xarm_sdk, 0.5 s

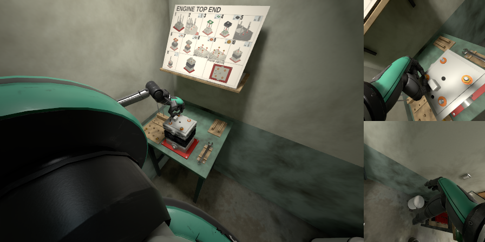R 378 -440 493, 0 0 -100, 100 0 0, 96, tips 15 -12 123, 21 106 124, 4 106 125, -13 107 122, -28 104 102. L 408 413 185, 0 0 -100, -100 8 0, 2, tips 18 -34 106, 18 -58 108, 6 -44 69, -10 -41 61, -21 -40 55. Base. Head 43 45. Camera 64 55 640, 51 48 -71, 68 -73 -1
right.set_servo_cartesian([377.9, -440.0, 492.9, -180.0, 0.0, 90.0])
right.set_gripper_position(850)
right.move_thumb(14.9, -12.0, 123.1)
right.move_index(21.1, 105.6, 124.2)
right.move_middle(3.9, 106.3, 125.3)
right.move_ring(-12.6, 106.7, 121.6)
right.move_little(-28.2, 104.4, 102.2)
left.set_servo_cartesian([407.8, 413.2, 184.7, -179.9, 0.2, -94.3])
left.set_gripper_position(18)
left.move_thumb(17.7, -33.8, 105.9)
left.move_index(18.4, -58.0, 108.2)
left.move_middle(6.2, -43.6, 69.2)
left.move_ring(-9.7, -40.6, 61.3)
left.move_little(-20.9, -39.7, 55.5)
base.move(0.0, 0.0, 0.0)
head.move(43.0, 44.9)

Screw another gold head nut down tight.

right.set_servo_cartesian([377.7, -439.8, 493.1, -180.0, 0.0, 90.0])
left.set_servo_cartesian([409.9, 409.9, 183.1, -180.1, 0.0, -139.5])
left.set_gripper_position(0)
left.move_thumb(17.8, -37.3, 104.4)
left.move_index(19.5, -51.2, 103.9)
left.move_middle(6.3, -43.6, 64.3)
left.move_ring(-9.6, -41.5, 56.5)
left.move_little(-21.0, -40.7, 52.9)
